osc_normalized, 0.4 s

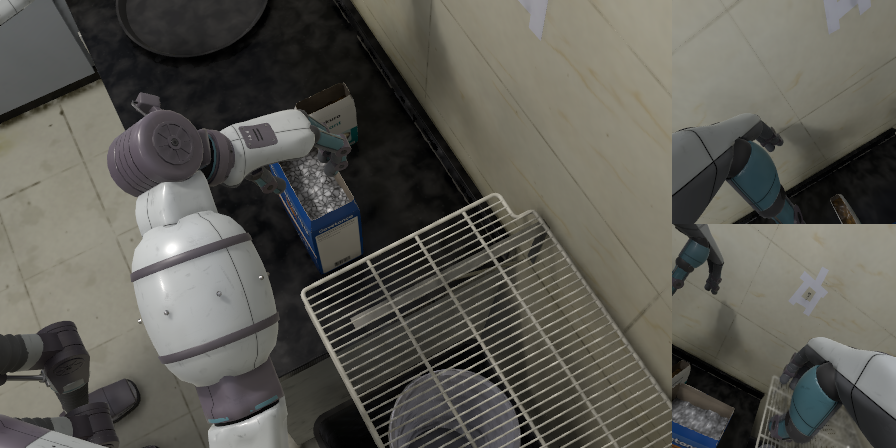R 653 -140 484, 21 -3 -98, 98 -7 21, 54, tips 22 20 153, 30 94 155, 6 95 155. L 834 174 478, 0 0 -100, -100 0 0, 119, tips 21 13 152, 30 -130 154, 6 -130 154. Camera 523 -638 1411, 13 40 -91, 89 -45 -7

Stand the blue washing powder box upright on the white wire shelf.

[0.014, 0.322, -0.485, -0.008, -0.103, -0.028, 0.12, 0.000, 0.001, -0.001, 0.000, -0.002, 0.000, 0.000, -0.005, 0.000, 0.000, 0.003, -0.004, 0.000, 0.000, 0.001, -1.00, 0.000, 0.000, 0.000, 0.000, 0.000, 0.000, 0.000, 0.000, 0.000]
